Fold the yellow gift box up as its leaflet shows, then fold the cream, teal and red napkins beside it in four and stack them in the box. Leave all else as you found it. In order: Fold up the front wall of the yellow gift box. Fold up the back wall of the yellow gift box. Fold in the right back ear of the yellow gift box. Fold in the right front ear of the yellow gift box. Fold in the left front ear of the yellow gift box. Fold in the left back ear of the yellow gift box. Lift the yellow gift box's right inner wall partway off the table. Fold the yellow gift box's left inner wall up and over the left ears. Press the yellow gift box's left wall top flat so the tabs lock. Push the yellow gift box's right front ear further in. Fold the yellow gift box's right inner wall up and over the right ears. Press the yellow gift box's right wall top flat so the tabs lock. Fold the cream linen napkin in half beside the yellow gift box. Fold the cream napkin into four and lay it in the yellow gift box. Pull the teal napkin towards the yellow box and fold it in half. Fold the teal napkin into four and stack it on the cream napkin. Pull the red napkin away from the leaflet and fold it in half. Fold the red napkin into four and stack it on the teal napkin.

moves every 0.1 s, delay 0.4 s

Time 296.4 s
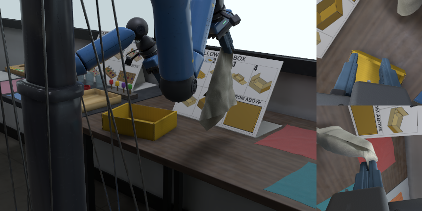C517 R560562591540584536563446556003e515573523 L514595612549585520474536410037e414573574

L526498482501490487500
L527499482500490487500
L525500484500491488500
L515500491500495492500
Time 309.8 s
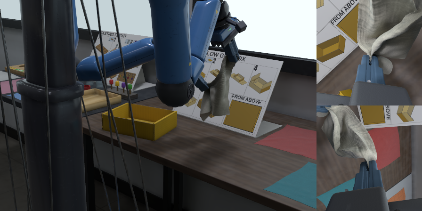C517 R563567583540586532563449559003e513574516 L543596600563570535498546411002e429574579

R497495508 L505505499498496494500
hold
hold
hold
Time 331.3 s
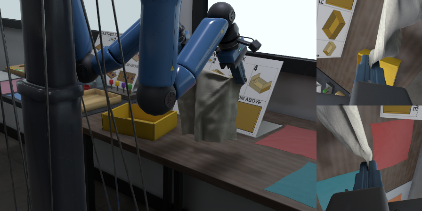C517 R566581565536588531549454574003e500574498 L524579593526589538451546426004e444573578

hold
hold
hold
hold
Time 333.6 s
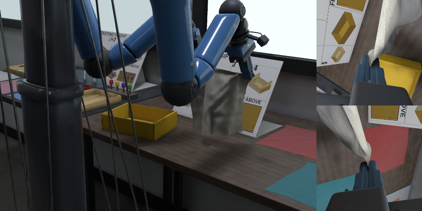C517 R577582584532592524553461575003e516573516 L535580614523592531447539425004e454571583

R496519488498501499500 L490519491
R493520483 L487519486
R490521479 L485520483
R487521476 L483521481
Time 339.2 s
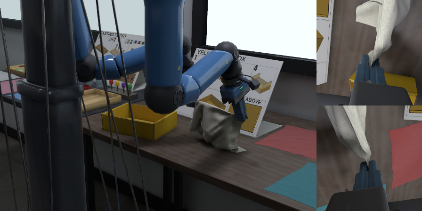C517 R570616573531594516561468572003e505574503 L531614606521595524438532428004e442573581

R485523480 L482524482
R485522480 L482522482
R485521480 L482521482500500500500
R486519481500500498500 L483520483501500499500
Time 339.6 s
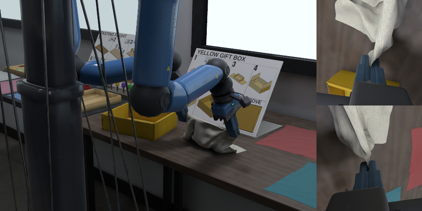C517 R563626564532593517561466572003e496573492 L524625598523594526439535429004e432574580

R487516482 L484519484
R488514483500501499500 L484517485
R490510486 L487512487
R493506489 L489509490
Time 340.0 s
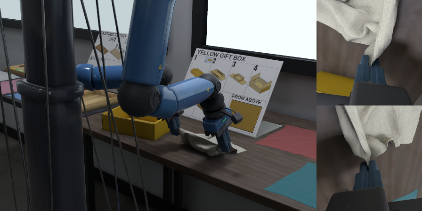C517 R557634557532593517561465572003e490570483 L518633590523594527439535429004e425574580

R496503493 L493506495
hold
L498501500
hold
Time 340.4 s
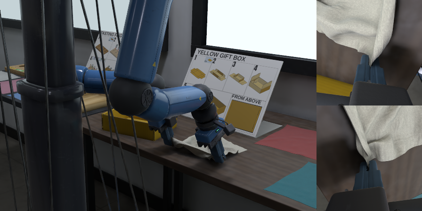C517 R550641550534592518561464571003e486567476 L512640583524593528439537429004e420574581

R501500499500500500510 L498500501499500500510
L497500500499500500508
R500499497499500499520 L496500498500500500518
R498498496 L495499497
R496497496500500500506 L496497496499500500518
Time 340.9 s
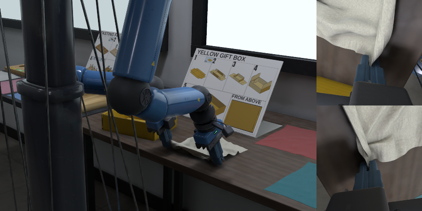C517 R550641549533592518561464571003e485566475 L511641582524593527439536429004e419574581

R496495495499500501500 L496495495499500501500
R496491495498500501504 L496492495498500502515
R496485496497500503500 L496486495496500503500
R497480496496500505506 L496480496495500504506
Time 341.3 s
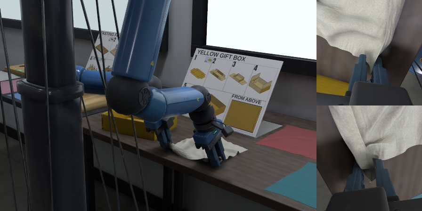C517 R549640547534592518560464571026e484566474 L510640581524593527439537429012e418574582

R501473501496500507500 L501473502494500505500
R507469509496499509508 L507469509494500506508
R515469518496498510500 L514469517493500506500
R521471524496499510504 L521471523493500506504
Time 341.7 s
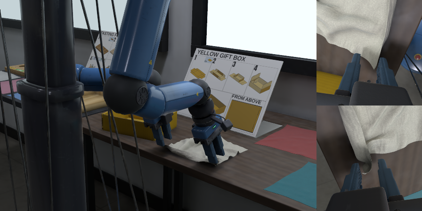C517 R547635545530594515562469572036e483565473 L508635579521595523438531428035e417574582

R525476529497499510500 L525477528494500506500
R526483531497499510500 L526483530494500506500
R524490529496500508500 L524489529495500505500
R521494525497500505500 L521494525496500503500
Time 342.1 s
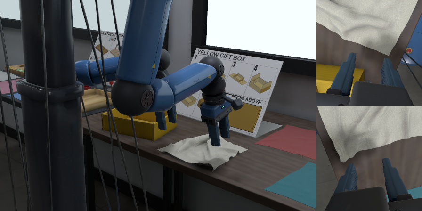C517 R551622550517598510564481575048e487569482 L512622584513598513436518425048e423574580

R512497514 L511498514
L503499504
hold
R499499499
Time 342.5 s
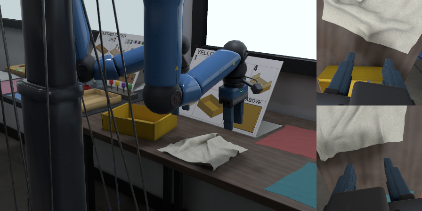C517 R563616563504600505565494576048e504574502 L523615597505600504435506425048e441574581

hold
hold
R501500501499500500500
R501500501 L501500500
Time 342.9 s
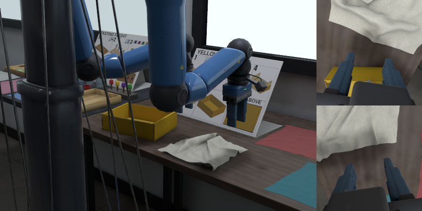C517 R564615565503600505565494576048e508574507 L525615599504600503435506424048e445573583

hold
R499500500
hold
hold
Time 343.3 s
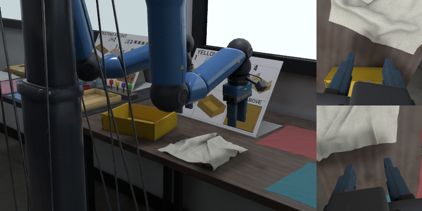C517 R565615565503600504565495576048e508574507 L525615599505600504435506424048e445573583

R503505505499501501500 L508505504499501501500
R506511510498502502500 L517510509498502502500
R507513513498502502500 L521511511497502503500
R507513513498503502500 L521512510498502502500
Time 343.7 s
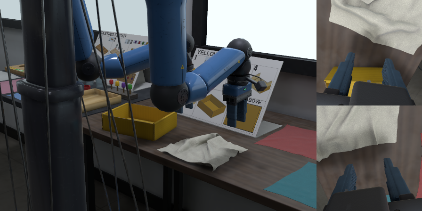C517 R564615566503600504565495576048e508574507 L525615599505600504435506424048e445573583

R505517510498503501500 L520516509499503501500
R504520508500503500500 L518519507499503500500
R503521508500503500500 L517520506500503500500
R504522508500503500500 L517523506501503500500
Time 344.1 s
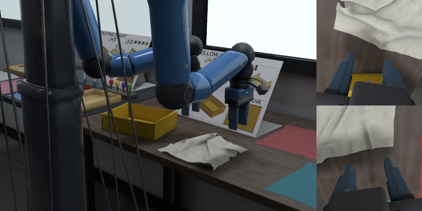C517 R566619569501600501567498575048e512574511 L531618602502600501433502426048e453571585

R504528506 L515529505500502499500
R502532504 L510534503
R501529503 L505531501
R500523501 L501523500
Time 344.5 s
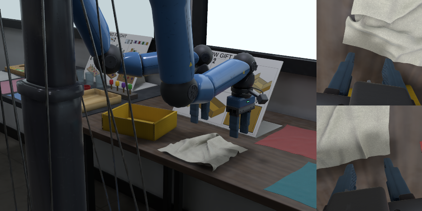C517 R569628573500600500570500571048e515574515 L540627605500600499430500429048e462568587

R499512499 L500512500
R499503499 L500503500
hold
hold
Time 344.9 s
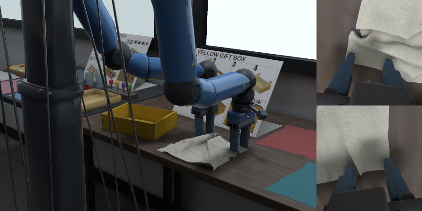C517 R570642576500600499571501570048e517573517 L544642607500600499428500430048e468565589

R504503497500501500504 L497502503
R509503495500501500508 L495502506500500500503
R512503495 L494502508
R513503495500500500505 L495502509
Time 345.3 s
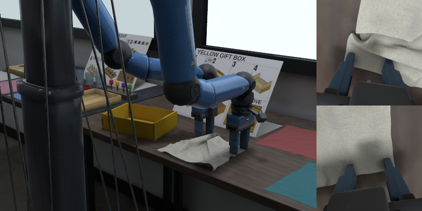C517 R570643576500600500571500570048e517573517 L545643607501600499428500430048e469564589

R513503495 L495502509
R513503495500500500504 L495502508
R512503495 L494502508
R511503495 L494502508
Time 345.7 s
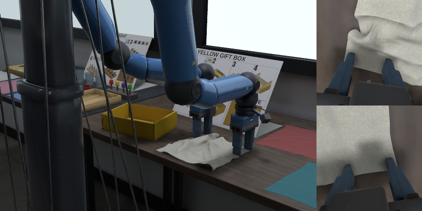C517 R574643574500600500572500570060e518573517 L543643609501600499428500430048e468565590

R507503497 L496502505
hold
R502503499
hold
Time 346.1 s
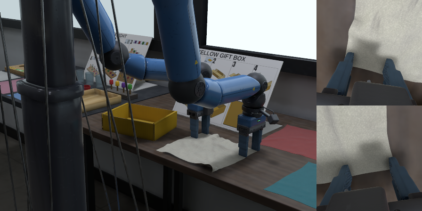C517 R579643572500600500572500570064e521573518 L541643613501600499428500430051e466565591

R502502499 L500501501
R501494499 L500493501
R499484499500499500490 L500483499501500500496
R494471497500499500492 L497470494500500500497
R488461493500500499480 L491462488500500500493
R481459488 L486460480500501500500
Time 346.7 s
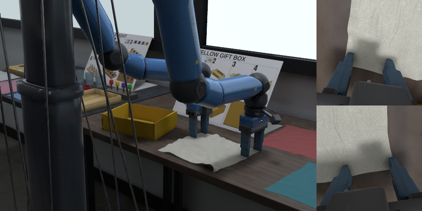C517 R580643572500600500572500570064e522572519 L540643613501600499428500430051e466566591

R477463484500501500500 L484463474
R475472481 L481472473
R477482480 L480482476
R486491487 L487491486
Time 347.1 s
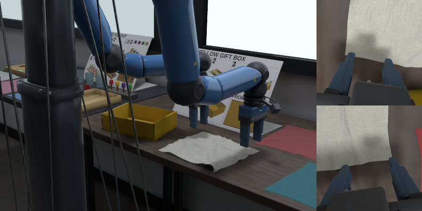C517 R578632571500600500571500570059e518573516 L539631611501600500428501430048e461568589

R495497496
hold
L500501500
R500504500 L499503499
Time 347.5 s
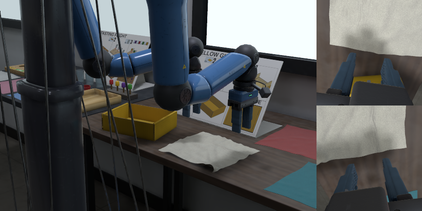C517 R567619563501600501572499570044e510574508 L531619600502600500428501431044e452571584

R495520497500501500500 L497520498500502500500
R492538495500502500500 L496538498500503500500
R494544496500502500500 L497544499
R498541499 L499541500
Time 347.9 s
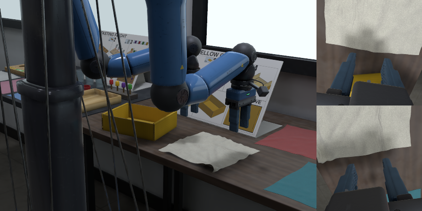C517 R566618562500600500572499570044e509574507 L530618599501600500428501431044e451571584

R500532500 L500532500
R501521500 L501521500
R500513500 L501513500
R499508500 L499509500
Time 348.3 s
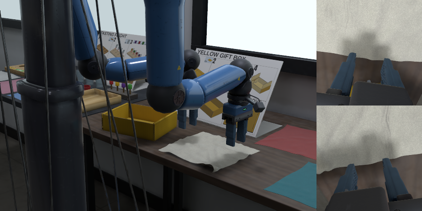C517 R564632560500600500573500568044e506574505 L528632599501600499426500433044e450572584

R499504500 L499504500
hold
R500504500500500501493 L500503500500500501493
hold
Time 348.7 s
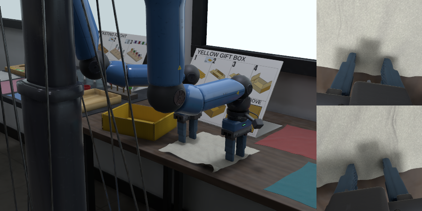C517 R564643560500600500574500568044e506574505 L529642599501600499426500433044e450572584

R499504499500500500492
L499503500500500500504
R500504500
R500504500500500501503
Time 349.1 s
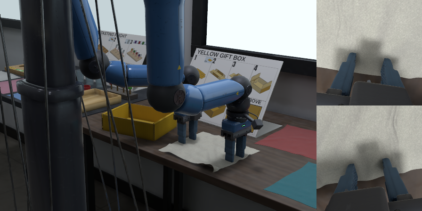C517 R564643560500600500573500568044e507574506 L529643599501600500426500433044e451571584

R500504500500500500497 L499503500500500500496
R500504500500500500500
L499503500499500500495
hold
